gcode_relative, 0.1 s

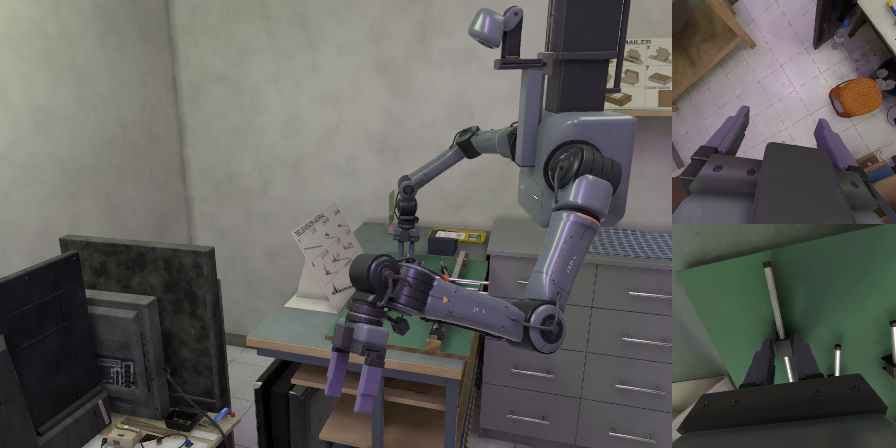R 370 -622 40, 0 0 -100, -97 24 0, 29. L 524 622 243, 21 42 -88, 53 -81 -27, 94. Base. Camera 473 1399 769, 8 -96 -28, -100 -8 -2

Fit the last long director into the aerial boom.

T1 G91 G1 X0.0 Y0.0 Z0.0 A0.0 B0.0 C0.0 S2.6
